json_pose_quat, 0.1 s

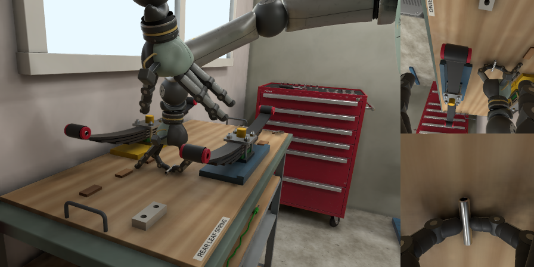R 626 -71 13, 3 -1 -100, 100 9 3, 7, tips 0 -14 128, 23 95 135, 0 10 130, -23 103 129. L 504 117 236, 0 -42 -91, 100 7 -3, 126, tips 0 76 145, 23 -102 130, 0 -74 147, -23 -103 129. Base. Camera 225 620 343, 40 -88 -26, -91 -42 5
{"right": {"position": [0.626, -0.071, 0.013], "rotation": [0.013, 0.675, 0.738, 0.008], "gripper": 0.007, "thumb": [0.000, -0.014, 0.128], "index": [0.023, 0.095, 0.135], "middle": [0.000, 0.010, 0.130], "ring": [-0.023, 0.103, 0.129]}, "left": {"position": [0.504, 0.117, 0.236], "rotation": [0.146, 0.663, 0.717, -0.157], "gripper": 0.126, "thumb": [0.000, 0.076, 0.145], "index": [0.023, -0.102, 0.130], "middle": [0.000, -0.074, 0.147], "ring": [-0.023, -0.103, 0.129]}, "base": [0.000, 0.000, 0.000]}

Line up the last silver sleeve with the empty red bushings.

{"right": {"position": [0.623, -0.072, 0.011], "rotation": [0.001, 0.674, 0.739, -0.003], "gripper": 0.000, "thumb": [0.000, -0.012, 0.127], "index": [0.023, 0.092, 0.138], "middle": [0.000, 0.006, 0.128], "ring": [-0.023, 0.096, 0.135]}}
